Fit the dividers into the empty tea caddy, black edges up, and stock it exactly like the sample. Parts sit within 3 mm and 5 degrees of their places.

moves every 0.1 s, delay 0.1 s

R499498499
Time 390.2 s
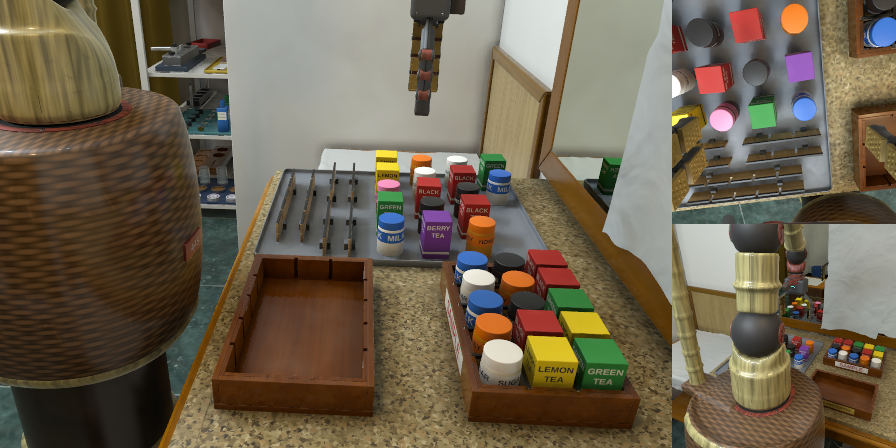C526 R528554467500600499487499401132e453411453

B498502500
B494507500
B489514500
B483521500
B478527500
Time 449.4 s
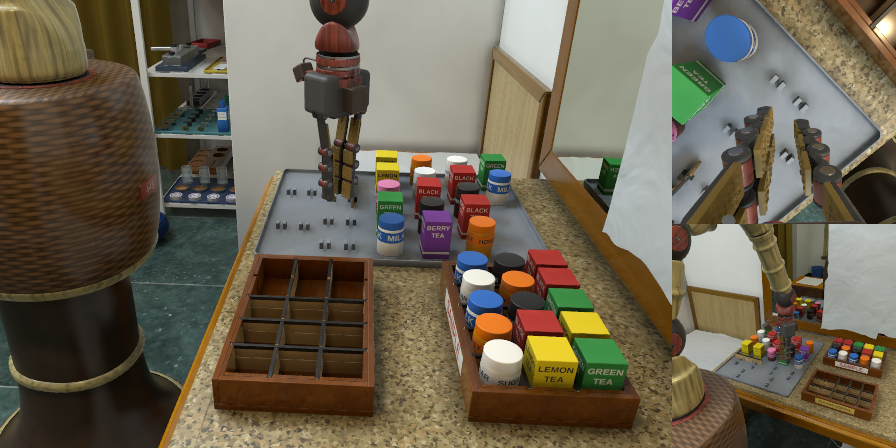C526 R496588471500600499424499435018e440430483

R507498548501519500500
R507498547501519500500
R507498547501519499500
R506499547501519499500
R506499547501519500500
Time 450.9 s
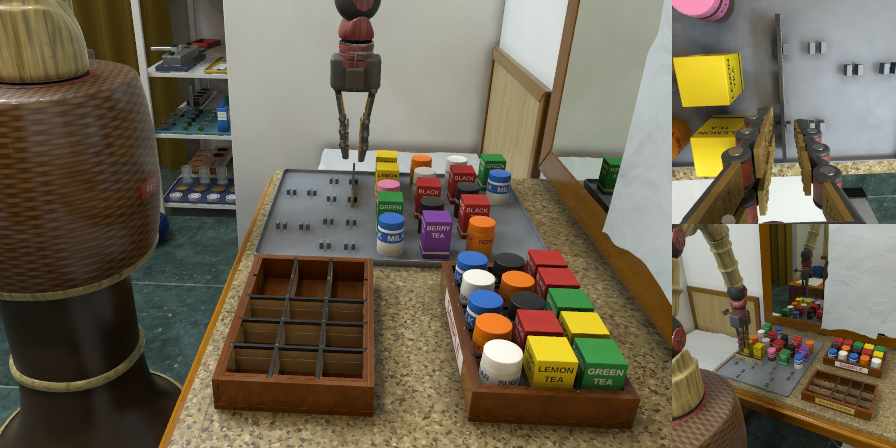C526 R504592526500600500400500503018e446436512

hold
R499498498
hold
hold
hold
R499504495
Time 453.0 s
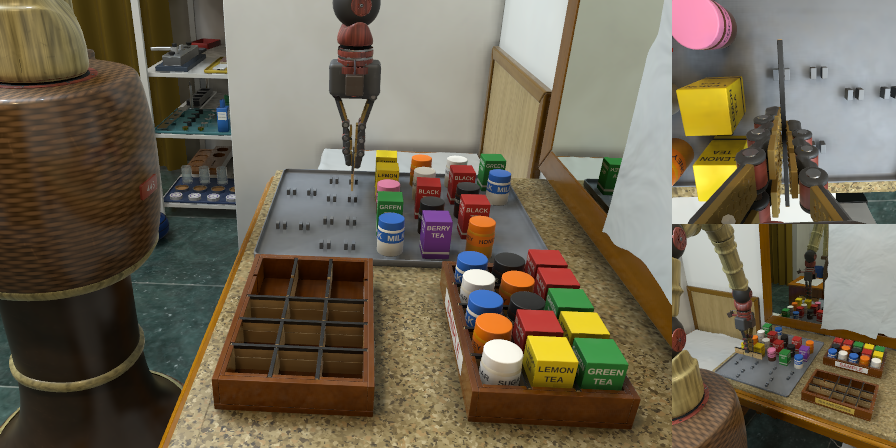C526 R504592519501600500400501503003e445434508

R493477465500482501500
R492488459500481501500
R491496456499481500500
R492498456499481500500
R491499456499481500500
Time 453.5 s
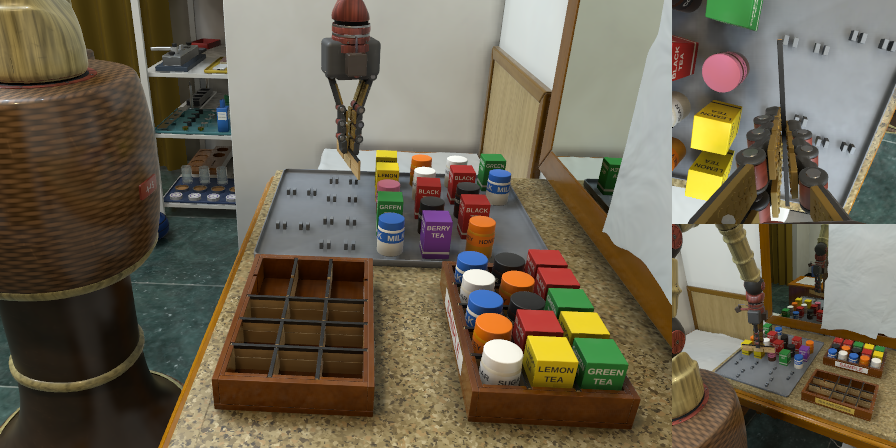C526 R501582500500600501404500472003e439427497

R492498456499481500500
R491498456499481500500
R491499456499481500500
R491499456499481500500
R491498456499481500500
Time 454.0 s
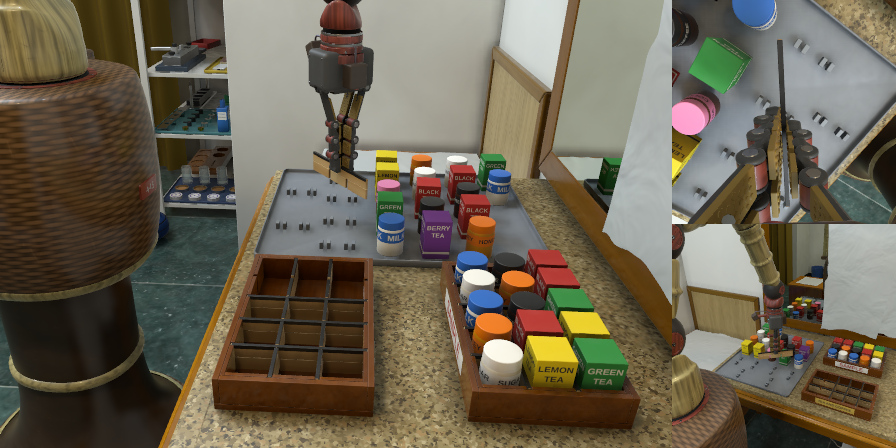C526 R497582477500600501420500440003e437426484

R491498456500480500500
R491499456500480500500
R491499456499481500500
R492499456499481500500
R492498457499481500500
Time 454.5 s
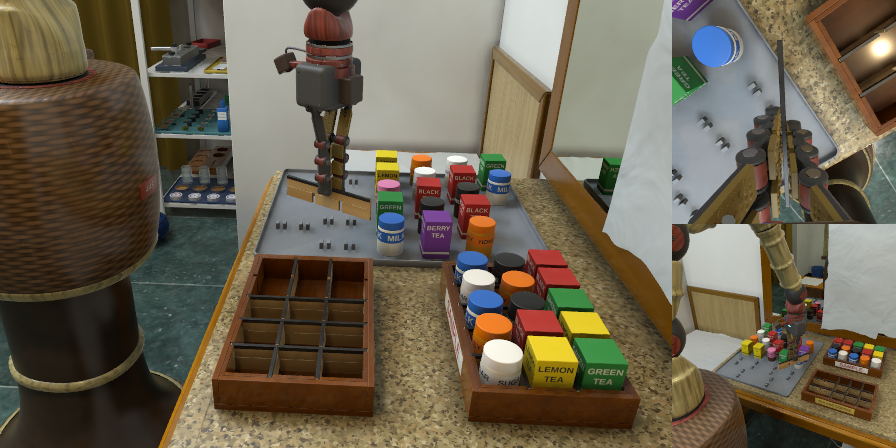C526 R493582453500600501447501415003e435426472

R492499457499481500500
R492501457499481500500
R492504458499481500500
R493511465499482499500
R495518474499484499500
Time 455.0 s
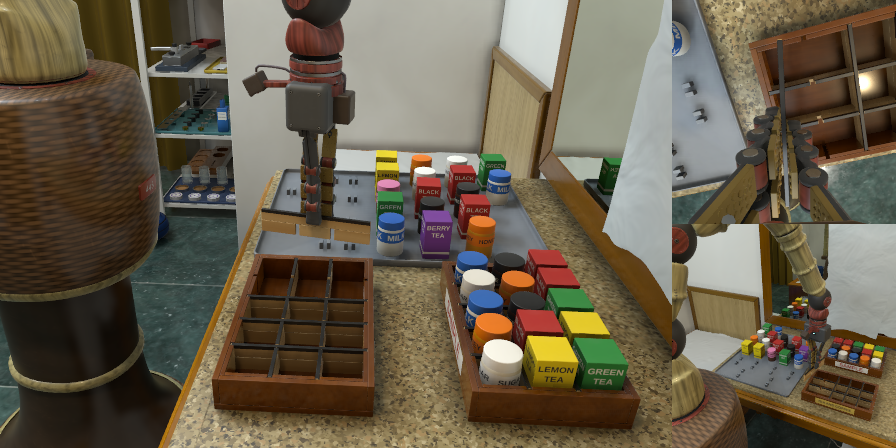C526 R489583429499600501480501402003e433429459

R497518486499490500500
R499512495499496500500
R499505501
hold
R499498501
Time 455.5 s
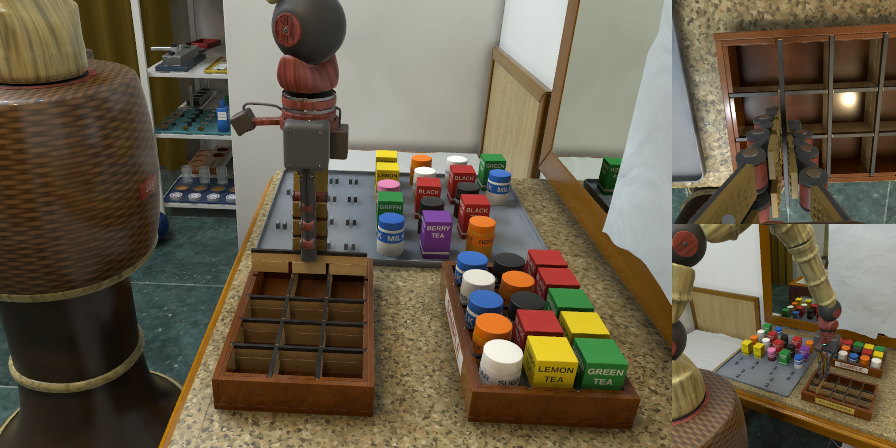C526 R488591421500600501496501400003e436435453

hold
hold
hold
R500498502
hold
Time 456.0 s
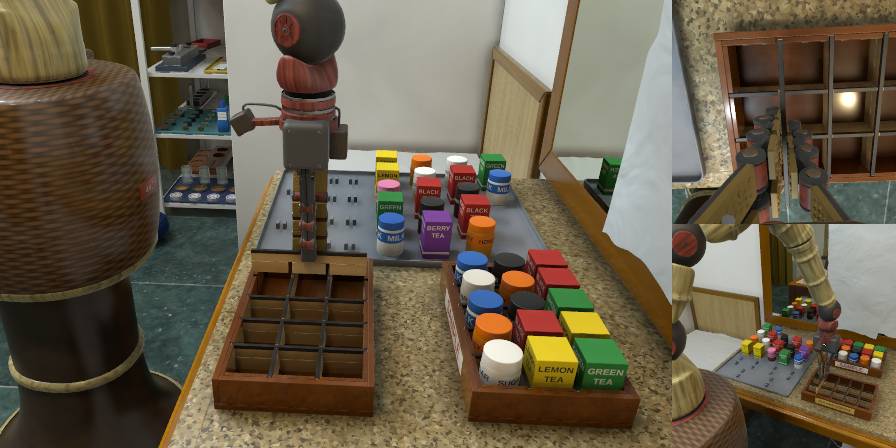C526 R488591421500600501496501400003e436435453

hold
hold
R500502501500499500500
R500506502
R500507502
R499505501
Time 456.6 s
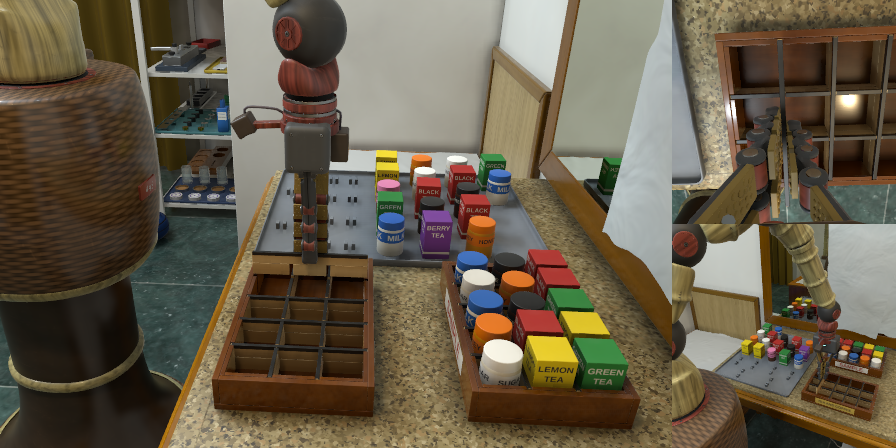C526 R488593422500600501497501400003e437437453

hold
hold
R499498501
hold
hold
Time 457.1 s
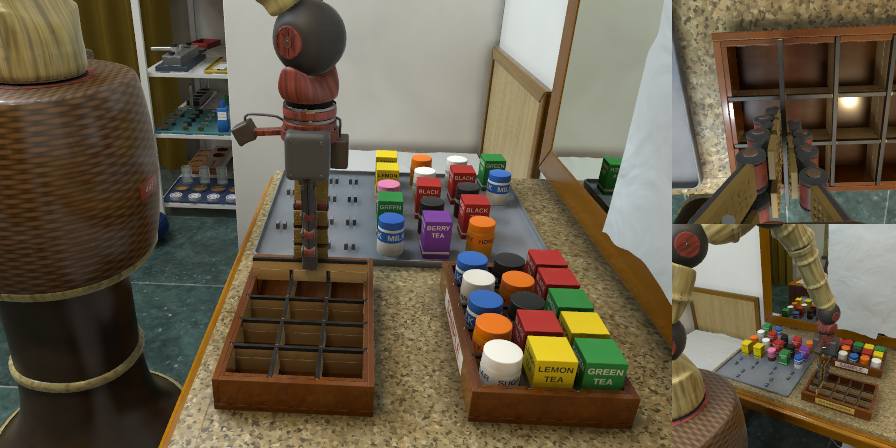C526 R488594422500600501497501400003e437437452

R499502501
R499506501
R499510501
R499513501
R499512501
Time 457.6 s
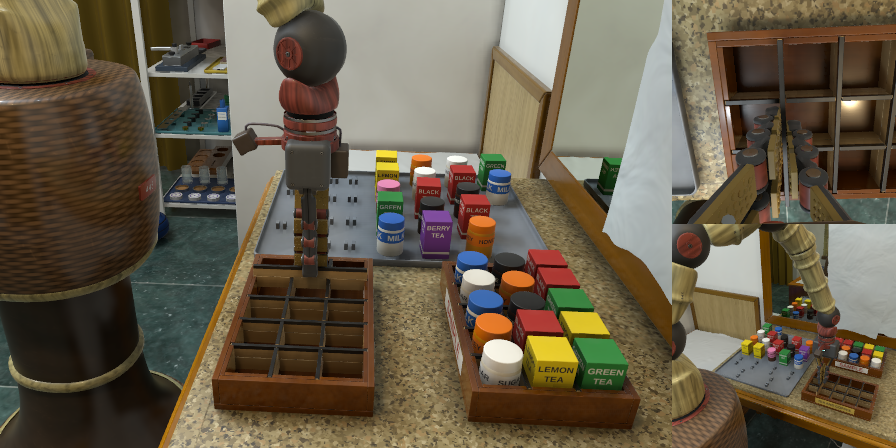C526 R488599422499600501497501400003e439441451

R499507501
R499502501
hold
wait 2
R499499501500500500512
hold
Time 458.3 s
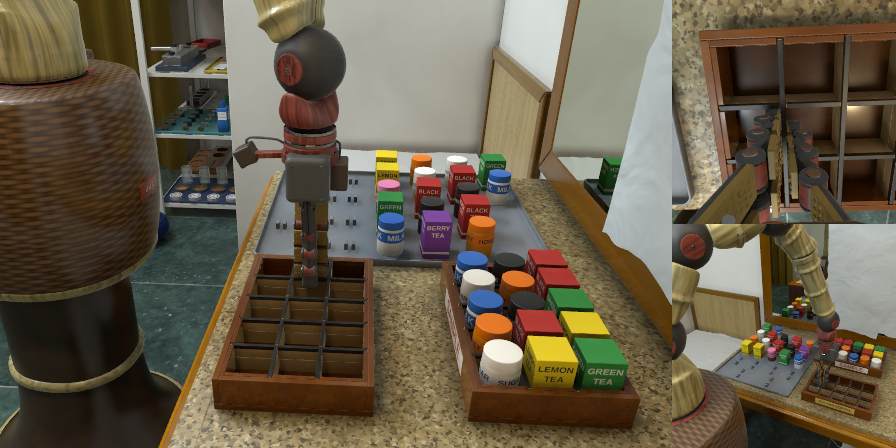C526 R488601422500600501497501400003e440442451

hold
hold
hold
hold
hold
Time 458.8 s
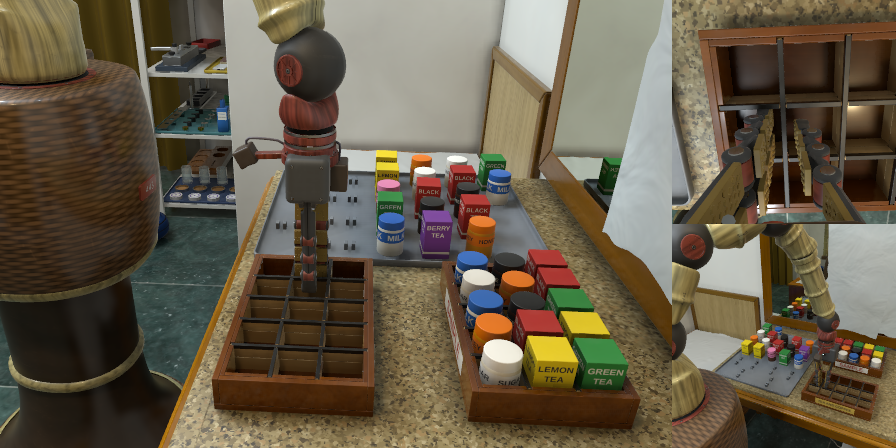C526 R488602422499600501497501400018e440443450

hold
R499490501
R500480502500500500537
R502467505
R503461510
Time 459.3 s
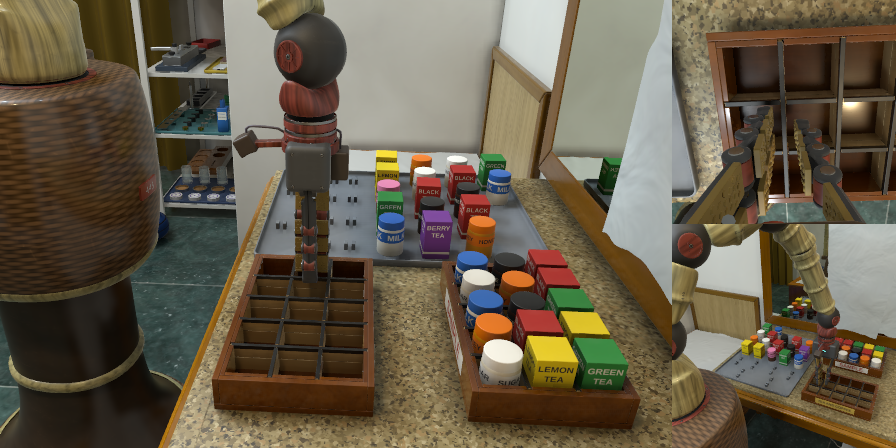C526 R488596422500600501497501400018e439440452

R510463521
R517472533
R523484543
R526494547500500500500
R526498549
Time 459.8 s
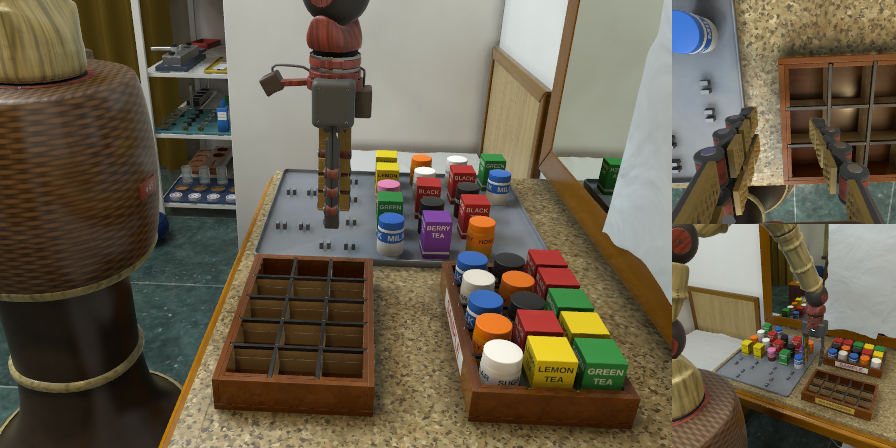C526 R497582438499600500497500400051e436430463

R526499549
R526498549
R526498548
R526498548
R525499548
